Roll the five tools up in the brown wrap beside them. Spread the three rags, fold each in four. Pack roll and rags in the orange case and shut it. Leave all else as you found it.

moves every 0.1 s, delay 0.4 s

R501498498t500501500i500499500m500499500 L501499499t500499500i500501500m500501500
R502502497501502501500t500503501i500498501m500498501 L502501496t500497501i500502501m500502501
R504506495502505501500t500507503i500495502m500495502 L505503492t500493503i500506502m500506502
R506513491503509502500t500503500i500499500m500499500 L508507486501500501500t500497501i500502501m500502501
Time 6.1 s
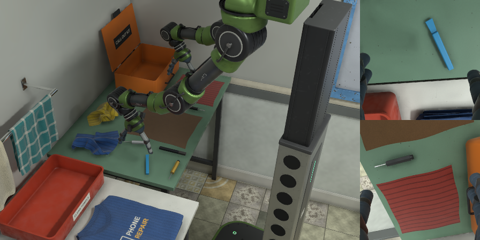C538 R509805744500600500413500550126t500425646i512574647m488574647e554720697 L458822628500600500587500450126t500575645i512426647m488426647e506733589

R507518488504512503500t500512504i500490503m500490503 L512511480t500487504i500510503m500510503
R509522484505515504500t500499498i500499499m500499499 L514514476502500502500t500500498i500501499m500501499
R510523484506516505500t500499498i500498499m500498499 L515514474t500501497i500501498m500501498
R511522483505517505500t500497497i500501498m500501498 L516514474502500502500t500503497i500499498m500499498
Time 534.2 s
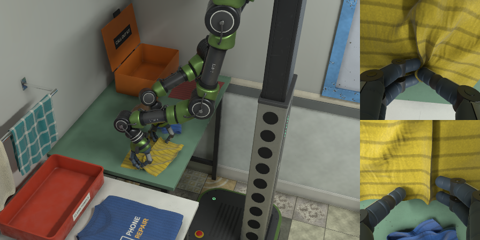C538 R484844665496600501406496534040t500472645i512529647m488529647e540747699 L463845621498600501594502466000t500505641i512492644m488493644e527757615

R496503503t500508500i500495500m500495500
R496504503t500510500i500495500m500495500
R496504503i500495500m500495500
Ri500495500m500495500
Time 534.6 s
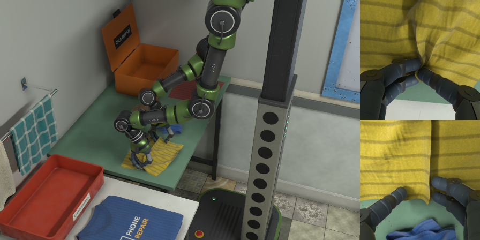C538 R483844665497600501406496534032t500474645i512523647m488523647e539747699 L463845621498600501594502466000t500505641i512492644m488493644e527757615

R499503502t500497501i500495500m500495500
R500503502t500499501i500499500m500499500
Rt500507498i500494498m500494498
Rt500516494i500489495m500489495
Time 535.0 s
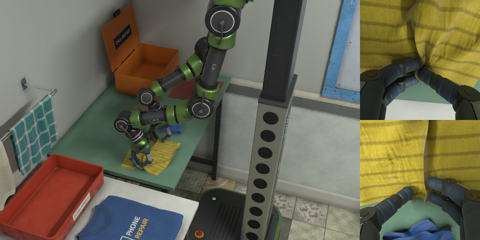C538 R482845666497600501406497534017t500484645i512518647m488517647e537746699 L463845621498600501594502466000t500505641i512492644m488493644e527757615

Rt500519491i500485493m500485493
R500501501t500514493i500488495m500488495
hold
hold
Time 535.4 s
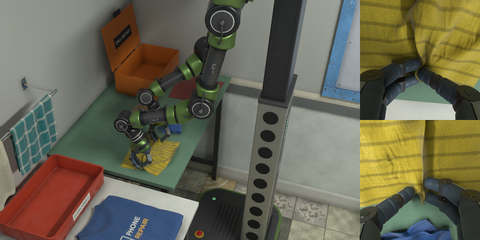C538 R481845666496600501406496534011t500486644i512513646m488513646e536745699 L463845621498600501594502466000t500505641i512492644m488493644e527757615

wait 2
R500496501500500502500 L501497500501500502500
R500490502501500505500 L501491500502500505500
R500482502503500508500 L500482499503500509500
R500475503504500511500 L500475499504500512500i500511495m500512495
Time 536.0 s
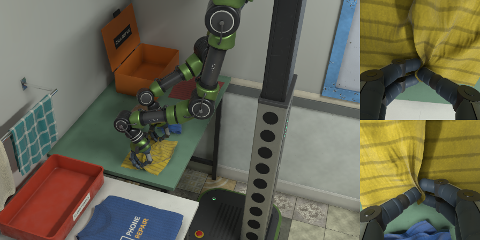C538 R481845666496600502406496534000t500493642i512507644m488508644e536745699 L463845621498600501594502466000t500505641i512492644m488493644e527757615

R499472503505500512500 L498472500505500513500
R497472504504500512500 L495473501505500513500
R492474505504500511500t500512494 L491475503504500512500
R487477506504499510500 L487476504504499511500t500488495i500511495
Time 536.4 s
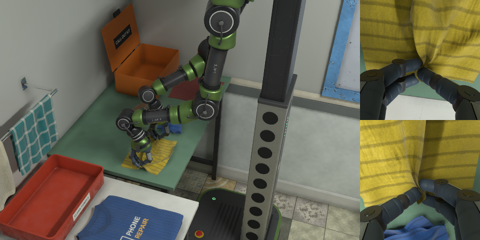C538 R480840667488599505407487534000t500493642i512507644m488508644e545750701 L462840620489599504593512466000t500505641i512493644m488493644e534758613

R484478506503499509500 L485478505503499509500
R483479507503500508500m500489496 L483479506503500509500t500488494
R483480507503500507500 L482480507502500508500i500512495
R482482507503500507500 L482481508502500507500
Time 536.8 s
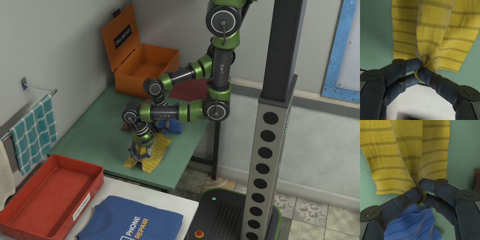C538 R478832668476597509409474533000t500494642i512507644m488508644e552753703 L460832621476597509591526467000t500505641i512493644m488493645e541758613

R480484508502500506500t500513494i500490496 L480484508502500505500
R478487509501500505500 L478486509502500504500t500488494
R476489510501500503500 L476488509501500503500
R476490509501500503500i500489496m500489495 L476490509501500503500m500513494
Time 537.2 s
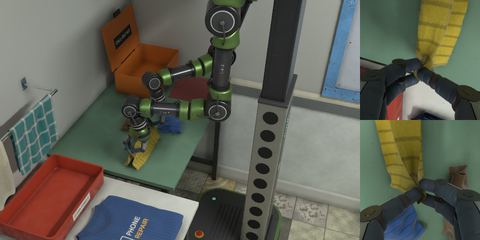C538 R471824671466593513412463531000t500494642i512507644m488507644e553753704 L453824624465593513588537469000t500505642i512493645m488493645e542758612

R480492507 L480492508
R485493506i500489495 L485494506
R492495504t500514493i500489495m500488495 L493495504500500501500
L497497502
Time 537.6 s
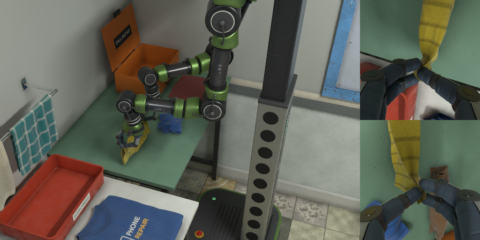C538 R462820674462591514414459530000t500494642i512507644m488507645e548751703 L444819627462591514586541470000t500505642i512493645m488493645e536758613

hold
hold
hold
hold
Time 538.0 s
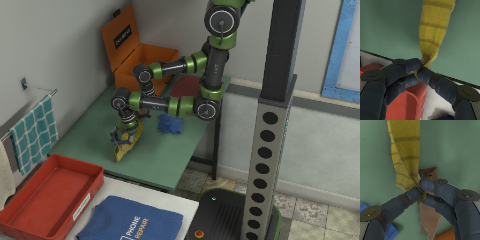C538 R458818676461591514414458530000t500494642i512507645m488507645e546750703 L440818628461591515586542470000t500505642i512493645m488493645e533757614

hold
L502499501
hold
hold
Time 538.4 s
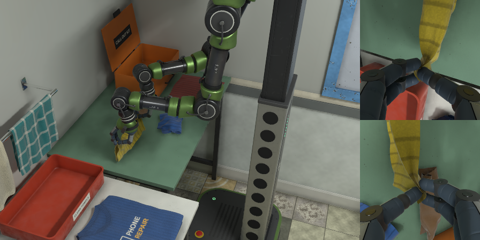C538 R458818676461591515414458530000t500494642i512507645m488507645e545750703 L440818628460591515585542470000t500505642i512493645m488493645e532757614

hold
hold
hold
hold
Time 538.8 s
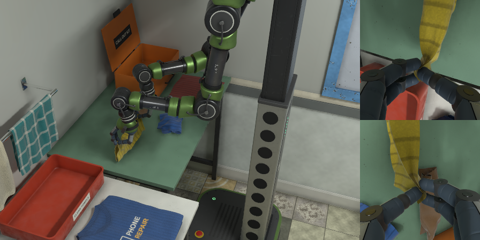C538 R458818676461591515414458530000t500494642i512507645m488507645e545750703 L440818628460591515585542470000t500505642i512493645m488493645e533757614

hold
hold
hold
R504503500500500501500 L504502500501500501500
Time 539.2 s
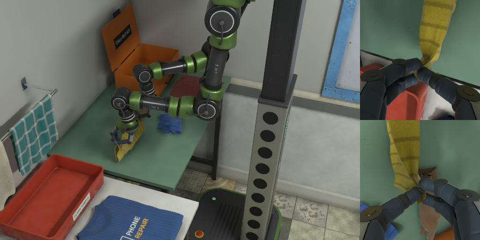C538 R458818676461591515414458530000t500494642i512507645m488507645e545750703 L440818628460591515585542470000t500505642i512493645m488493645e533757614

R507506499501500502500 L507506499501500502500
R512510497501500504500 L512510497501500503500
R515512495502500505500 L515512495501500505500
R519513494502500505500 L519512494502500505500
R519511494502500506500 L520512494502500506500
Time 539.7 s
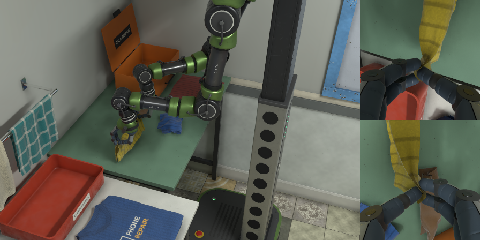C538 R458819676460591515415458530000t500494642i512507645m488507645e546750703 L440819628460590515585543470000t500505642i512493645m488493645e533757614

R520511494502500506500 L520511494502500506500
R520512494502500506500 L520511494502500506500
R520512494502500506500 L520511494502500506500
R520513494501500506500 L520513494502500506500
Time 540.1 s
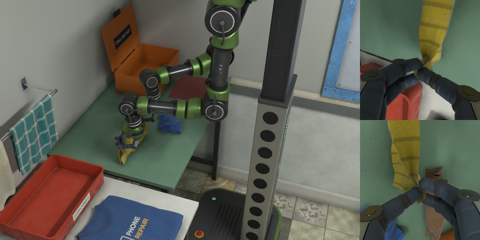C538 R463823674455588517417452529000t500494642i512507645m488507645e551752704 L445823627455588517583548471000t500505642i512493645m488493645e540758613

R520512494501500505500 L520513494502500505500
R520513494501500505500 L519513494501500505500
R519513494502500504500 L519513494501500505500
R519514494501500504500 L519514494501500504500
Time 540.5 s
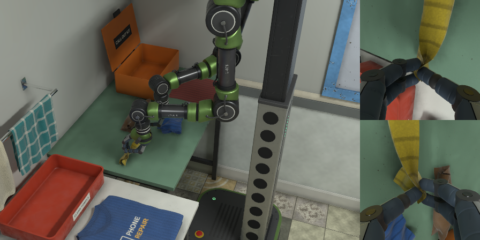C538 R469827671449584519421446528000t500494642i512507645m488507645e558755705 L452827624449584519579554472000t500505642i512493645m488493645e550757612

R518514494501500503500 L519514494501500503500
R518515494501500503500 L518514494501500503500
R518514494 L519513494
R519514495 L519513494
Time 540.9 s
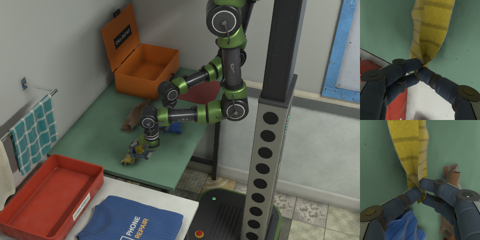C538 R476832669444580521424441527000t500494642i512507645m488507645e564756707 L458832622444580521576559473000t500505642i512493645m488493645e558756612

R519512494 L519512494
R519510494499499499500 L519511494499500499500
R517508494499499498500 L517508495499500498500
R513506496499500498500 L513506496
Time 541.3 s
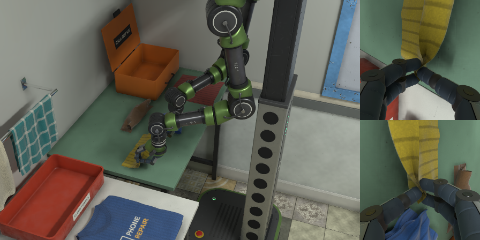C538 R483838667442578522426438526000t500494642i512507645m488507645e568757708 L465838619442578522574562474000t500505642i512493645m488493645e566755613

R508504498 L507503497
hold
L502500500
hold
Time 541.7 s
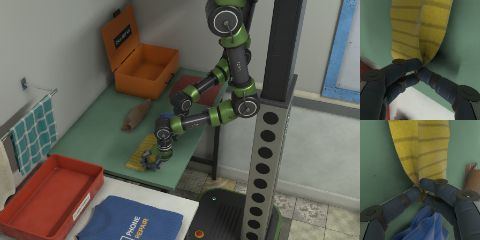C538 R488841665443579521425439526000t500494642i512507645m488507645e570757708 L470841618443579521575561473000t500505642i512493645m488493645e569754614

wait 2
Rt500508496i500493497m500493497 Lt500493497i500508497m500508497
Rt500498501i500501500m500501500 Lt500503501i500499500m500499500
Rt500491503i500507502m500507502 Lt500510503i500493501m500493501
Rt500490504i500508502m500508502 Lt500511503i500492501m500492501
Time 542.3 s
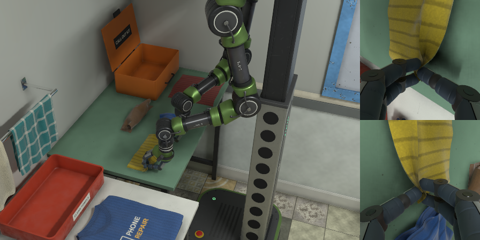C538 R489842664444580521425440527000t500494642i512507645m488507645e571757709 L471841617443580521575560473000t500505642i512493645m488493645e569753614

Rt500491502m500507501 Lt500509503
Rt500494501i500505501m500505501 L501500500500500499500t500506502i500494501m500494501
R503499500499500499500t500494500i500506500m500506500 L502499499499500498500t500506500i500494500m500494500
R505498499499500497500t500497500i500504500m500504500 L504498499499500497500t500504500m500496500
R507497498498500494500t500495500i500506500m500506500 L506496498498500495500t500505500i500495500m500495500
R508495497498500493500t500497500i500504500m500504500 L509495498498500493500t500504500i500496500m500496500
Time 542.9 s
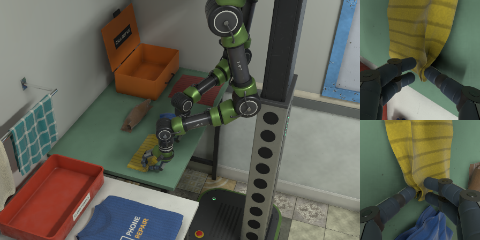C538 R489841664444580521425440527015t500483646i512515647m488515647e571757709 L471841617443580521575560473014t500516645i512485646m488485646e569754614

R509494497497500492500t500496500i500505500m500504500 L509494497497500492500t500504500i500496500m500495500
R510494497497500491500t500497500m500503500 L509494497497500491500t500504500i500496500m500496500
R509493498497500491500t500497500i500503500 L509493497496500491500
R508491498497500491500t500497500i500502500m500503500 L508491498497500491500t500502500i500497500m500498500
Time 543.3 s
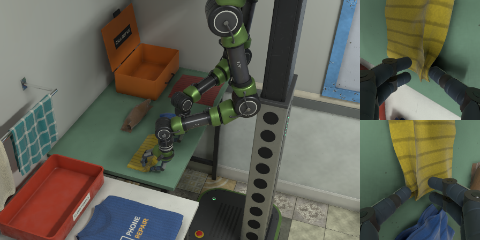C538 R491841664447583520422444528026t500478646i512521647m488521647e570757709 L473841616447583520578556472026t500522646i512479646m488479646e569754614

R506490498496500490500 L506490499497500491500
R505490498496500490500t500498500i500502500m500503500 L504489499497500490500t500502500i500498500m500498500
R502489499496500490500 L503489500496500490500
R500488500497500491500t500498500i500502500 L500489500496500490500t500502500i500498500m500498500
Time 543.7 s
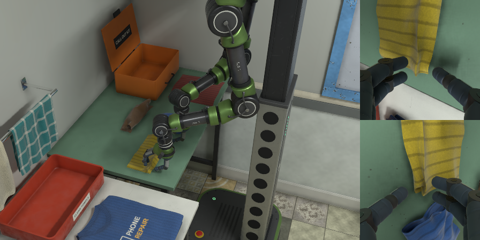C538 R494839663455588517417452529033t500474646i512524647m488524647e570757709 L476839615455588517583548471034t500526646i512475646m488475646e568754613

R499489501497500492500t500499500 L499490501497500492500i500499500
R499492501498500494500 L499492501498500494500
R500495501499500496500 L500494501499500496500
hold
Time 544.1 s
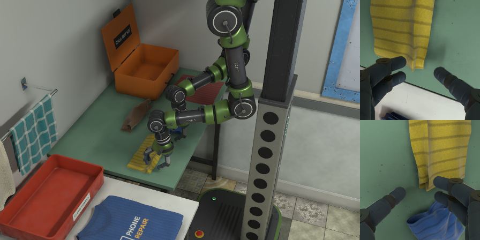C538 R496835662467594512412465532038t500472646i512527647m488527647e567757708 L478835615467594512588535469038t500528646i512473646m488473647e563755612

hold
hold
R499499500499503500500t500499500i500501500m500501500 L499498498500500501500i500499500m500499500
R498498500498507499500t500498500i500502500m500502500 L498496495500500502500t500501500
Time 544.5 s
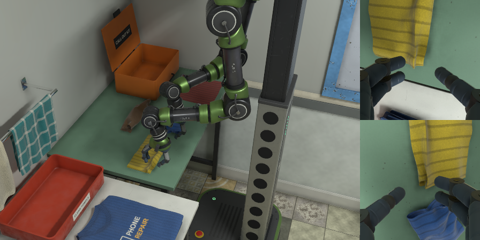C538 R495833662474596510409472532040t500471646i512528647m488528647e565756707 L477833615474596510591528468040t500529646i512472646m488472647e560756612

R496497499496512498500 L495494490501500503500m500499500
R495497498495516498500t500497500i500503500m500503500 L494492487501500503500t500502500i500498500m500498500
R494496498495518498500 L493491485501500504500
R494496498495519498500t500497500i500503500m500503500 L493490485501500504500t500502500i500498500m500498500
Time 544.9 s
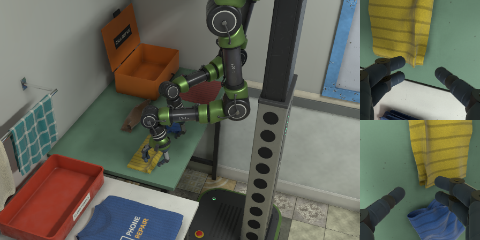C538 R495833662475596510410473534040t500471646i512528647m488528647e565756707 L477833614474596510590528468040t500529646i512472646m488472647e560756612

R494496498494519497500 L493490485501500504500
R493496497494519497500t500498500i500503500m500503500 L493490485501500504500t500502500i500498500m500498500
R493497496495519498500 L493490485501500504500
R492499494496519498500t500498500i500502500m500502500 L493490485501500504500t500502500i500498500m500498500
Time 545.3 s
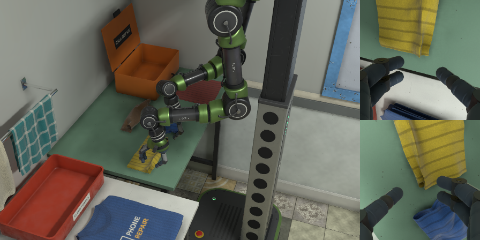C538 R493832661479597509418478552046t500468646i512531647m488531647e564756707 L474830610470595512589532468044t500531646i512470647m488470647e560756613

R491500492496519498500 L492491485501500504500
R491501491496520498500t500497500i500502500m500502500 L492492485t500502500i500498500m500498500
R491501490497520499500 L492493485500500503500t500501500
R491502491497520499500t500498500i500503500m500503500 L493493484500500503500t500501500i500498500
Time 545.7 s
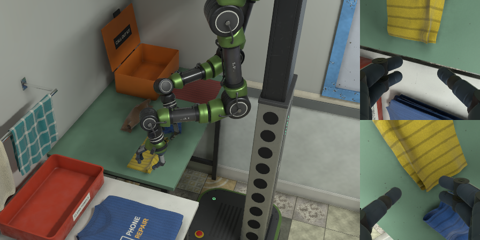C538 R490831660485599507434485573051t500465646i512534647m488534647e562756707 L471826604465593513587537469048t500533646i512468646m488468647e559756615

R490501490497519499500 L493493484501501503500t500501500m500499500
R490501490496519498500t500498500i500503500m500503500 L493494483501500503500t500502500m500498500
R490501490497519498500 L492495484501500503500i500499500
R490502491497520498500t500497500i500502500m500502500 L492495484i500498500
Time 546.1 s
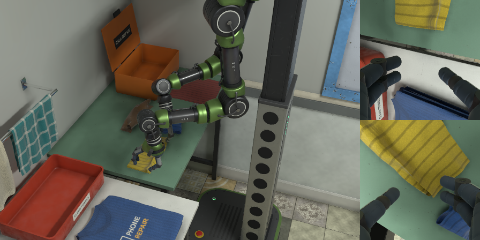C538 R487831657488599506451489586055t500463646i512535647m488535647e560755706 L468824599462592514586540469050t500534646i512467646m488467647e557756616

R491502491497520499500 L492495484500500502500
R490502490497520499500i500502500m500502500 L492495483500500502500t500501500m500498500
R491502490497519499500 L492495483500500503500
R490503490497519498500 L493496483501500503500t500502500i500499500
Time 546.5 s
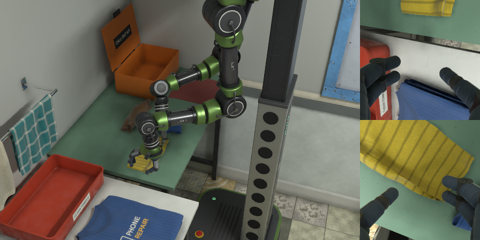C538 R483832653492600505473493596060t500461646i512538647m488538647e558754705 L465822593459590516585544469053t500536646i512466646m488465647e555757617

R490504491498519498500 L493496484
R490505490498520498500 L492495483501500502500t500502500i500498500m500499500
R490506490499520498500 L492495483500500502500
R491507490499519498500 L493495484500500502500m500498500
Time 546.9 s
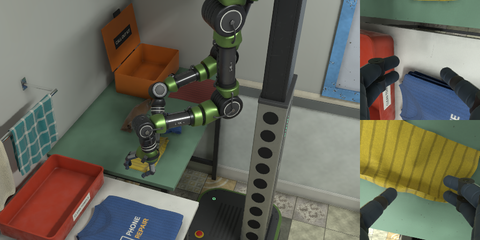C538 R479833649495600503497497600063t500460646i512540647m488540647e556754704 L461821587457589516583546469055t500537646i512464646m488464646e551757616

R492506491499516498500 L494496486500500502500m500499500
R495504494499512499500 L496497490m500499500
R497502497499507500500 L498498494
hold
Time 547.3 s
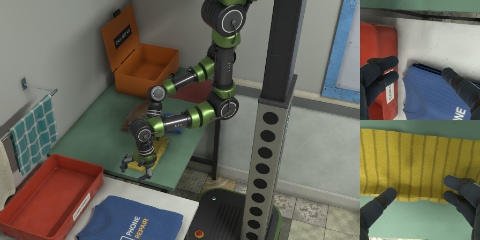C538 R475835646499600502521498598063t500460646i512540647m488540647e552752701 L458819581455587517582548470058t500539646i512463646m488463646e547758615

R501500500500501500500
hold
hold
R502501501
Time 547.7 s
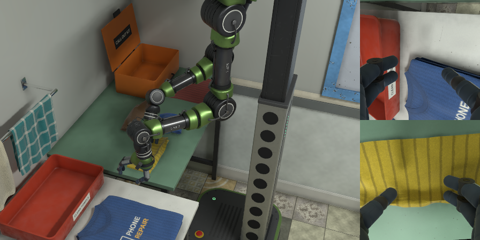C538 R473837644501600501534499594063t500460646i512540647m488540647e550751699 L456819577454587518581550470059t500539646i512463646m488462646e544758614

R503502501
R504505501
R505506500
R505507499
R505506499
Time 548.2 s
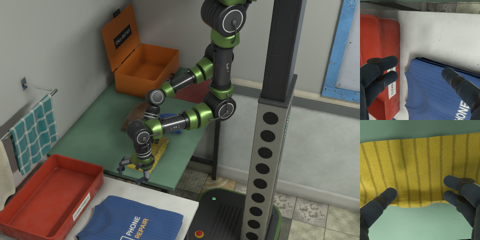C538 R473837643501600501534499594063t500460646i512540647m488540647e549751699 L456819577454587518581550470059t500539646i512463646m488462646e544758614

R504506499
R504505500
R504505500
R504505500
